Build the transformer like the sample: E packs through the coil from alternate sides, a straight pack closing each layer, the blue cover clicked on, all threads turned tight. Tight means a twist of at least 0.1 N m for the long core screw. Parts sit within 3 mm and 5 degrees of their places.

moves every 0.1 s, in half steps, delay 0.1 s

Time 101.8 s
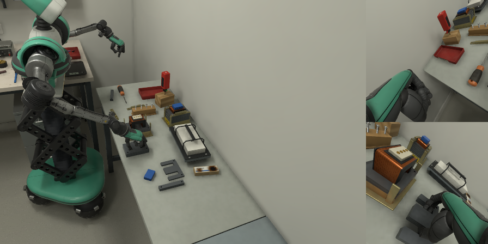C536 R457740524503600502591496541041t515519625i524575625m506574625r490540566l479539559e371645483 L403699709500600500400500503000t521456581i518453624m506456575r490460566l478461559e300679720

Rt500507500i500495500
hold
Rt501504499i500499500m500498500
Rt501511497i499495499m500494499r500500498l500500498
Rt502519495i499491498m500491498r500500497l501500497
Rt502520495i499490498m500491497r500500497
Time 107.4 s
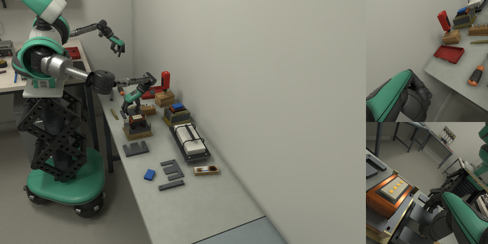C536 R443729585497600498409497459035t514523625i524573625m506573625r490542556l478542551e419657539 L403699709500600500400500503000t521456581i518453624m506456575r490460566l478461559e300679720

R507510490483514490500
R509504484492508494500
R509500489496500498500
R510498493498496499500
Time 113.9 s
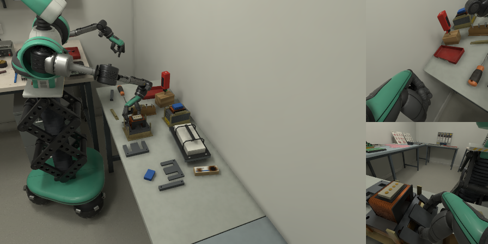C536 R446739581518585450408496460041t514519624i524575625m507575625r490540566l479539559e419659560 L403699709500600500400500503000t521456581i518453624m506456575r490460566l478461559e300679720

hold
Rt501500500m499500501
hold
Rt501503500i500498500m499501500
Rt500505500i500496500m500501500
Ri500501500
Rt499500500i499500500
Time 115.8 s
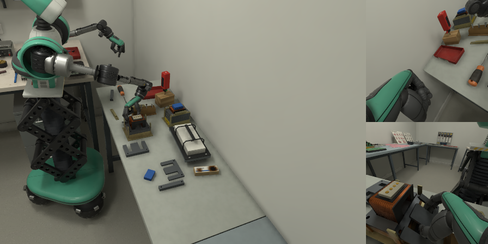C536 R446738581518585451409496460034t514523624i524573625m506573625r490541557l479540552e420659559 L403699709500600500400500503000t521456581i518453624m506456575r490460566l478461559e300679720

R495458511533500515500t504525492r500501499l500501499
R493450510544502520500
R494444508545504521500e504468434
R498422499535514514500t503525493r500502499l500501500e502460437
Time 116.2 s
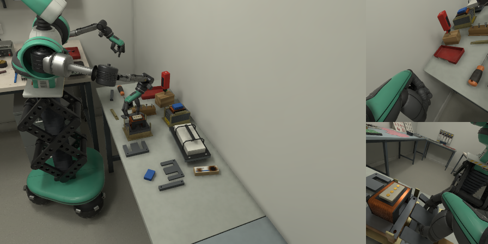C536 R444729585506597478409496460034t515524624i524573625m506573625r490541556l478541551e421652547 L403699709500600500400500503000t521456581i518453624m506456575r490460566l478461559e300679720

R502404490521524507500e498458442
R506416478509536504500e491470443
R507446470504546502500e490484449
R508472464502552501500e487492448
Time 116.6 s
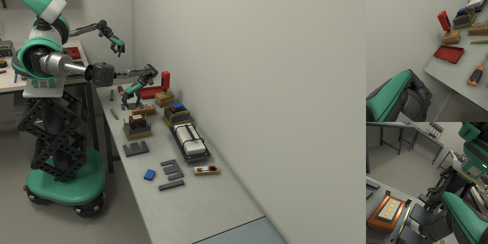C536 R445713581499599487401497483034t515523624i524573625m506573625r490543556l478542551e419646534 L403699709500600500400500503000t521456581i518453624m506456575r490460566l478461559e300679720

R509484462504552502500e485496447
R509488462504552502500e479498444
R508492464503554499500e480502447
R508494464503554499500e475500444
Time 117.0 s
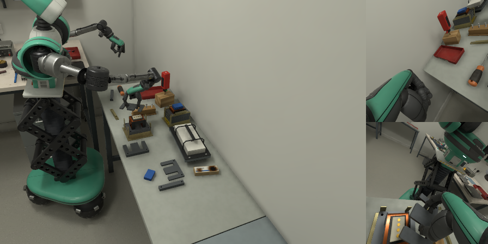C536 R447711573494599491403496522034t515523624i524573625m506573625r490543556l478542551e415645522 L403699709500600500400500503000t521456581i518453624m506456575r490460566l478461559e300679720

R509498462503552499500e472500445
R509496462503552499500e471500447
R508496464503552499500e464500444
R506498463503552499500e461498445
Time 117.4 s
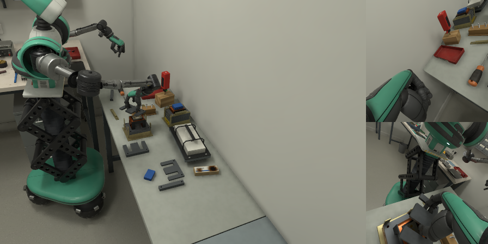C536 R448711565492600496419496558034t515523624i524573625m506573625r490543556l478542551e409646511 L403699709500600500400500503000t521456581i518453624m506456575r490460566l478461559e300679720

R506498463501552498500
R508496464502554496500
R508496464502554496500
R506498463502552496500
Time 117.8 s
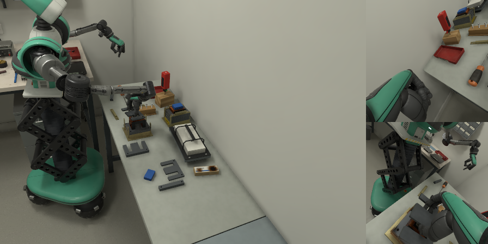C536 R450711558493600500448497585034t515523624i524573625m506573625r490543556l478542551e399646500 L403699709500600500400500503000t521456581i518453624m506456575r490460566l478461559e300679720

R505496465502552496500
R505496465502552496500
R508496464501552498500
R506498463501552498500
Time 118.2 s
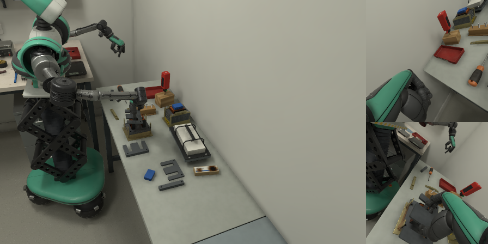C536 R452711550496600503484497599034t515523624i524573625m506573625r490543556l478542551e388645491 L403699708500600500400500503000t521456581i518453624m506456575r490460566l478461559e300679720

R506498463502552496500
R506498463500552496500
R507496466499552497500
R507496466499552497500
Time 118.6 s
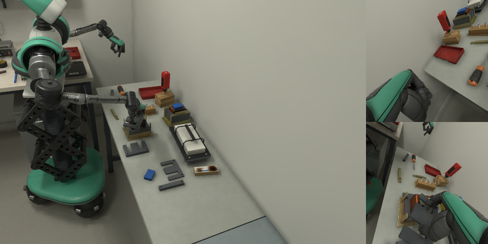C536 R453712542499600504523497597034t515523624i524573625m506573625r490543556l478542551e377644485 L403699708500600500400500503000t521456581i518453624m506456575r490460566l478461559e300679720

R507498466499552497500
R507502466499554497500
R507506466497554497500
R505522465497552497500
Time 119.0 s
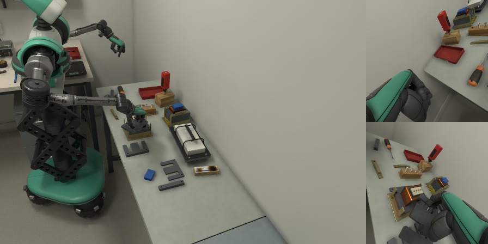C536 R455713534502600502559497581034t515523624i524573625m506573625r490543556l478542551e367643482 L403699708500600500400500503000t521456581i518453624m506456575r490460566l478461559e300679720

R505542465499552497500e477504494
R507566466498554499500
R507582466496552498500
R505574474496542498500
